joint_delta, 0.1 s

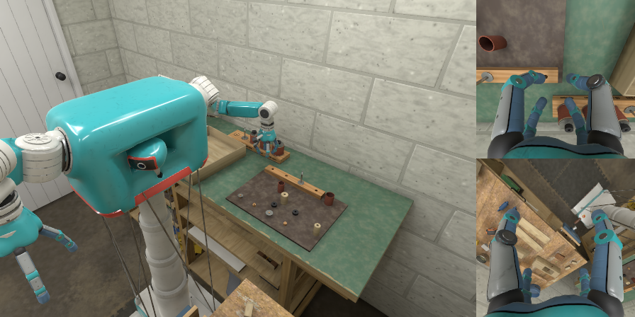R joints 85 105 -59 127 115 -101 -43, 298 -379 454, 1 -9 -100, 2 100 -9, 126, tips 0 -73 123, 72 0 123, 0 72 123, -72 0 123. L joints -42 40 38 127 56 -101 34, 110 575 136, 0 1 -100, -71 -70 0, 47, tips 0 30 123, 30 0 123, 0 -30 124, -30 0 123. Torso joints 626. Base. Camera 775 -360 901, -55 61 -58, 75 66 -1

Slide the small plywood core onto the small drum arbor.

R500500500499500499500500 L549569417513510511614501t500500500i500500500m500500500r500500500 B500500500
